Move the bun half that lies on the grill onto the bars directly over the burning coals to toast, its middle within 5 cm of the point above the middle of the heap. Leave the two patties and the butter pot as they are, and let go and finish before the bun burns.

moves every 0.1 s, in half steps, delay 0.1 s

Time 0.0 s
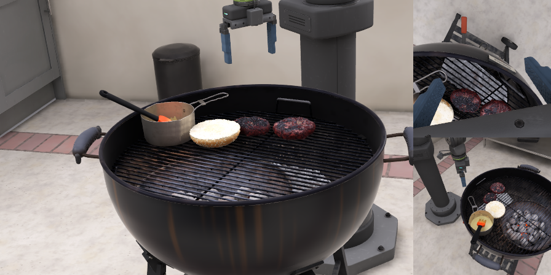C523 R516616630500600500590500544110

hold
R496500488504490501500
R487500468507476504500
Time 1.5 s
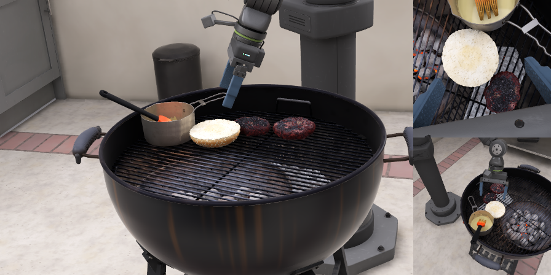C523 R497623581457590497490499600110

R490510473497480508500
R497506489497490503500
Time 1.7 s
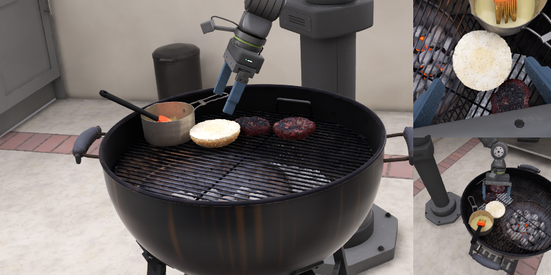C523 R496625578454589492482499598110

R499500497497498501500
hold
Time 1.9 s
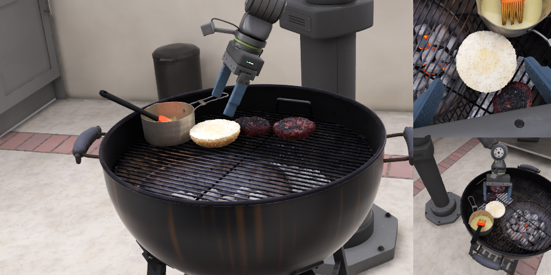C523 R496625578454588491480500598110

hold
R503514503
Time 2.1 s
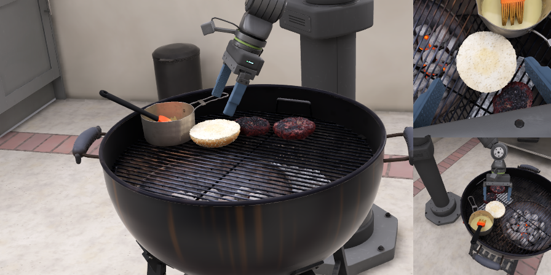C523 R496625578454588491481500598110

R510532508
R512548508
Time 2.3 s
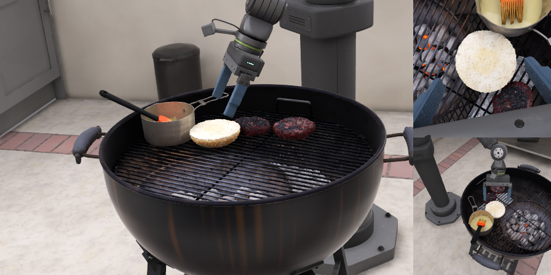C523 R497627578454588491481500598110

R505552504
R498550499
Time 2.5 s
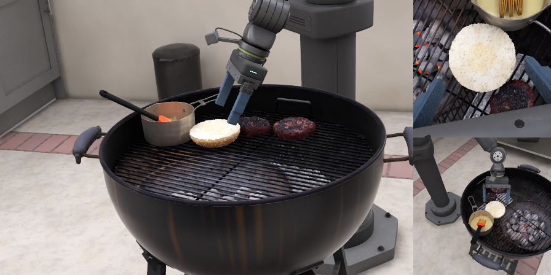C523 R498632579454588491481500598110

R491544497
R482536496
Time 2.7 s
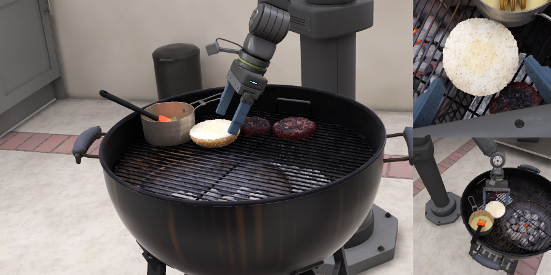C523 R497637579454588491481500598110

R476532496
R472522495
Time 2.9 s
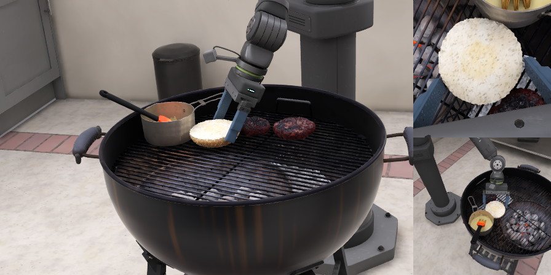C523 R495641579454588491481500598110

R470512494
R478506495
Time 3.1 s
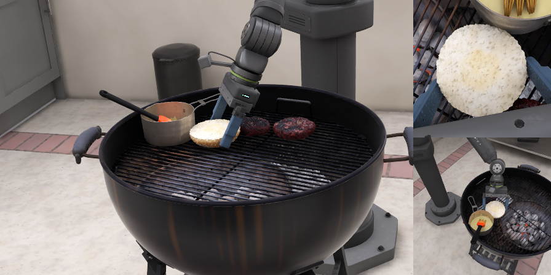C523 R492643578454588491481500598110

hold
hold
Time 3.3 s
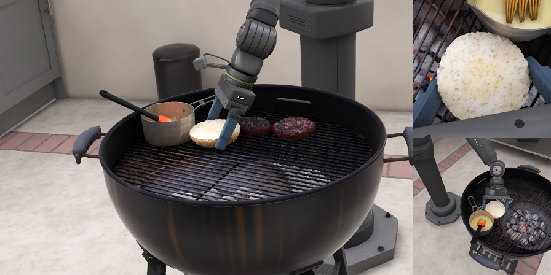C523 R490643577454588491481500598110

R500500500500500500480
R500500500
hold
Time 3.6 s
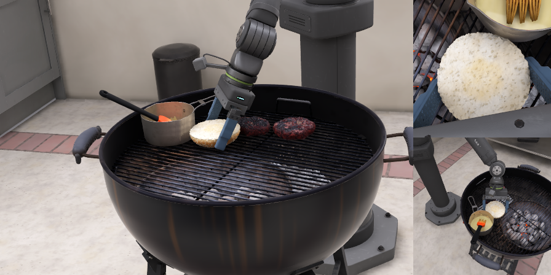C523 R490643577454588491481500598103

hold
hold
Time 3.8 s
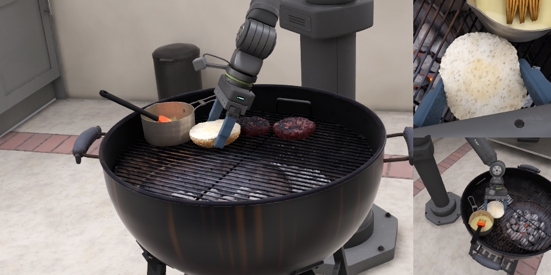C523 R490643577454588491481500598091

R501492498
R501480498
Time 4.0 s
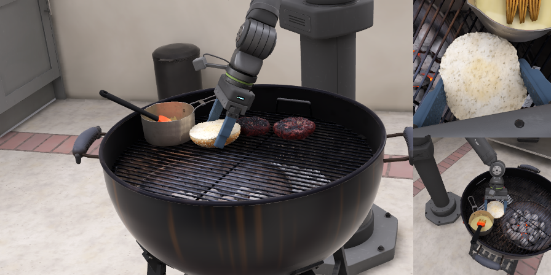C523 R490643577454588491481500598091

R499466491
R497456482
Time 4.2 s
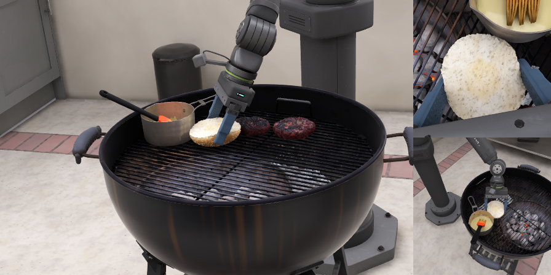C523 R490641577454588491481500598091

R499464483
R501484492
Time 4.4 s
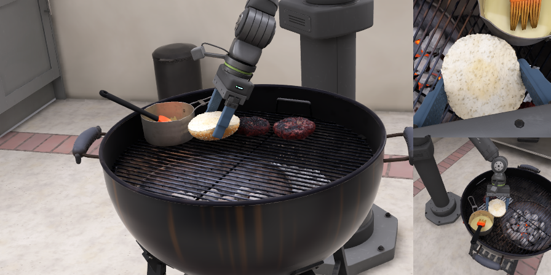C523 R490636575454588491481500598091

hold
hold
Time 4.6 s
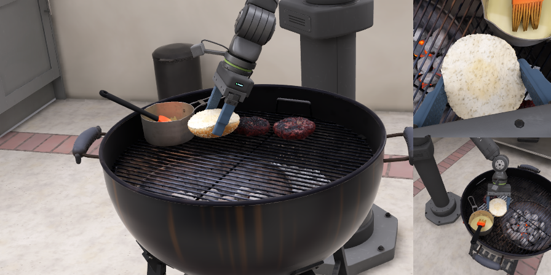C523 R490635575454588491481500598091

R499500496500498500500
R499496472500488500500
R497494444499476502500
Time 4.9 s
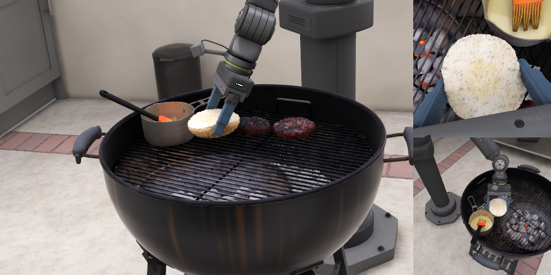C523 R490635574454588491481500598091

R497496421499466502500
R496498406499460502500
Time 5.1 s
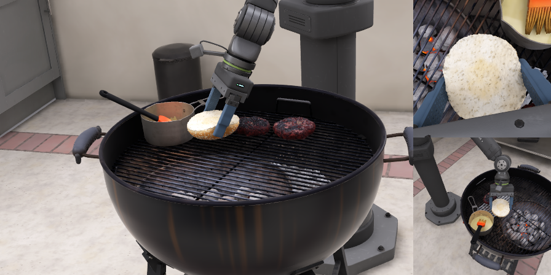C523 R490634567455588486469500595091

R496498399499458502500
R496502399497458501500
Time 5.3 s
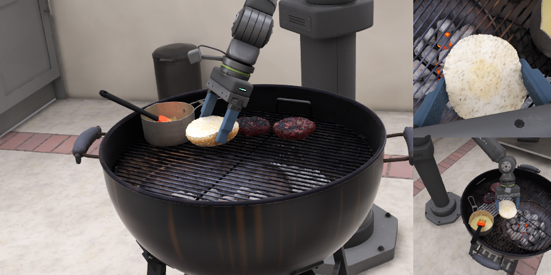C523 R489634556457588479456500590091

R496512399497456501500
R496520404497458503500
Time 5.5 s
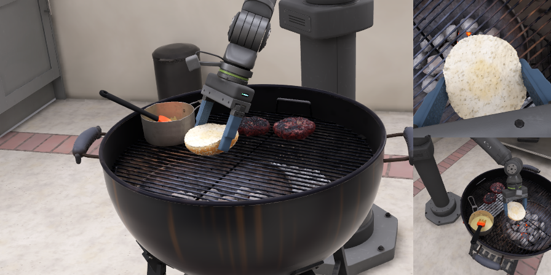C523 R488634545461588472442500582091

R498528423497464503500
R497532444497472501500
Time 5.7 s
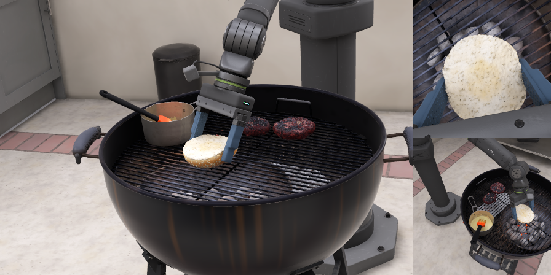C523 R488636538463587468433499574091

R498532468498480499500
R501526485498486499500
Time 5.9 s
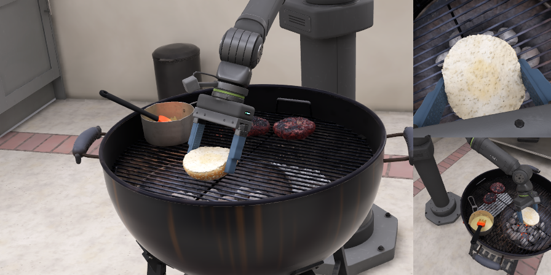C523 R488639532467587463425499567091

R500514494497492501500
hold
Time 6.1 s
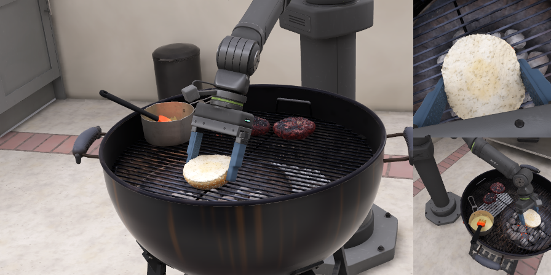C523 R488642530469587461422500562091

hold
hold
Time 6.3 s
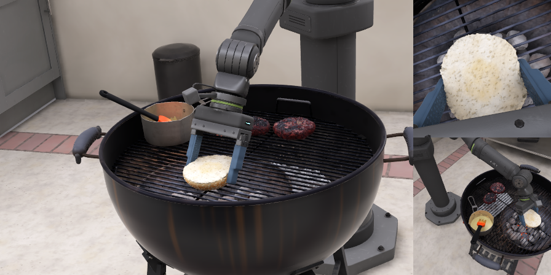C523 R488643530469587461421500562091

R500500500500500500520
hold
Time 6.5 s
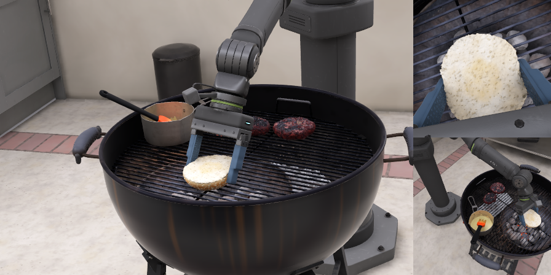C523 R488643530469586461421500562091

hold
hold
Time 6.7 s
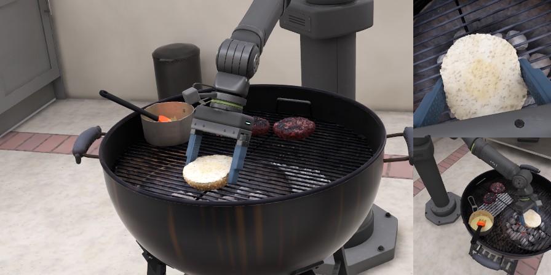C523 R488643530469587461421500562110

R504492506
R513480517
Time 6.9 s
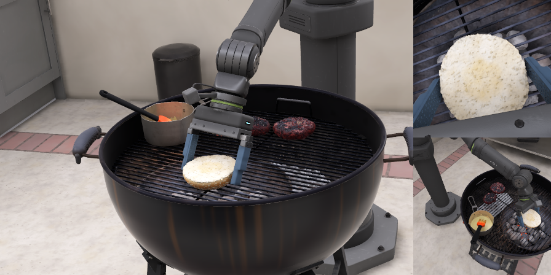C523 R488643530469587461421500562110

R524456529
R528432537
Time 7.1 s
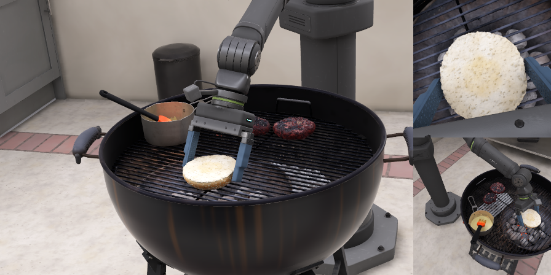C523 R489641531469586460421500562110

R526408536
R520402528
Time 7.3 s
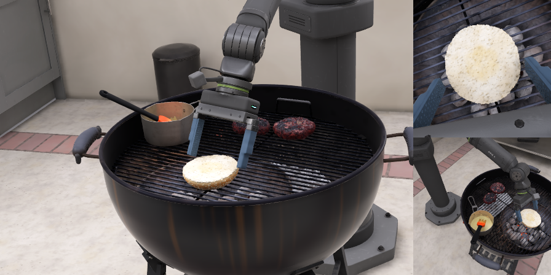C523 R493632536469586460421500561110

R516408520
R510426514
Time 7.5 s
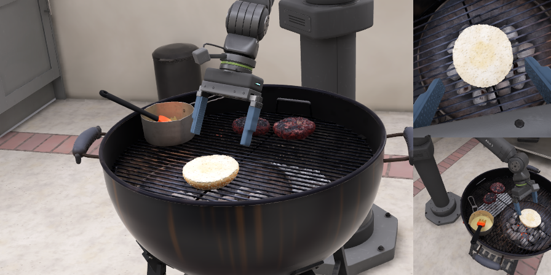C523 R494624538469586460421500561110

R504454508
R501478503
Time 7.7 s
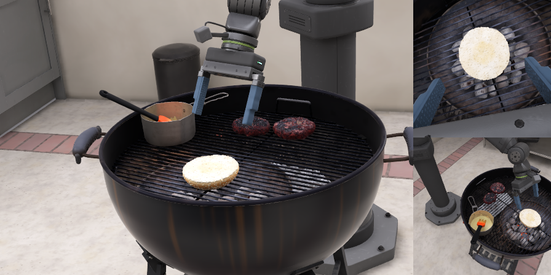C523 R496616540469586460421500561110

hold
hold
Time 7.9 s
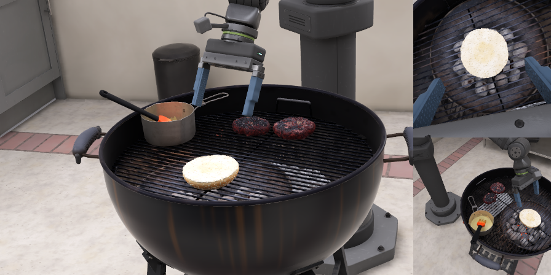C523 R496613540469586460421500562110

hold
hold
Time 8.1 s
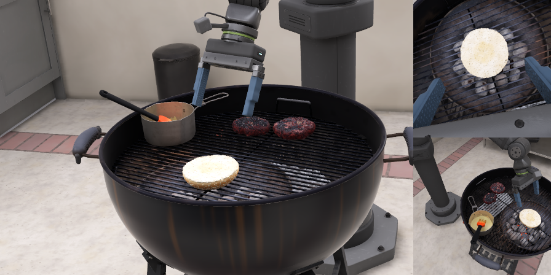C523 R496613540469587461421500562110

hold
hold
